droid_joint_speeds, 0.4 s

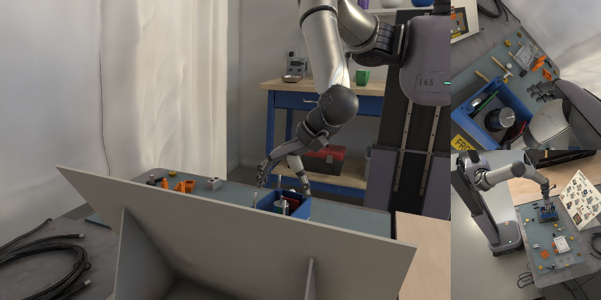R joints 120 26 21 93 99 67 -32, 497 -273 865, 3 4 -100, -14 -99 -4, 81, tips 13 -14 102, 17 92 103, 4 92 104, -10 92 101. Torso joints 776. Base. Camera 1098 -103 1146, -85 -43 -31, -45 89 0

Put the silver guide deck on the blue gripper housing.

[0.00, 0.00, 0.00, 0.00, 0.00, 0.00, 0.00, 0.00, 0.000, 0.000, 0.000, 0.000, 0.000, 0.000, 0.000, 0.000, 0.000, -0.003, 0.002, 0.000, 0.000, 0.000, 0.000, 0.000]
